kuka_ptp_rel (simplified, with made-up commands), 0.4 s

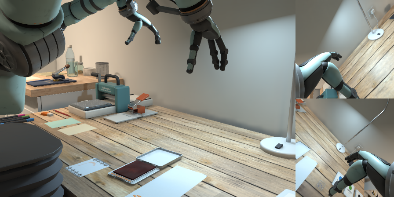R joints 36 135 -28 131 -87 43 -154, 400 -368 321, 0 0 -100, 100 0 0, 81, tips 13 -10 103, 18 89 104, 3 90 105. L joints 98 39 -56 93 100 -116 104, 558 27 353, 0 0 -100, -100 6 0, 81, tips 13 28 93, 18 -104 94, 3 -106 95. Torso joints 227. Camera -131 -789 398, 64 74 -21, 76 -66 0

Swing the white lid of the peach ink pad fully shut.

L: PTP_REL {A1 -6.65, A2 -4.41, A3 2.40, A4 1.05, A5 -8.52, A6 9.19, A7 -15.04}
L: SET_thumb({thumb_x -0.1, thumb_y -2.1, thumb_z 1.3})
L: SET_index({index_x -0.1, index_y 0.4, index_z 1.0})
L: SET_middle({middle_x 0.0, middle_y 1.3, middle_z 1.0})
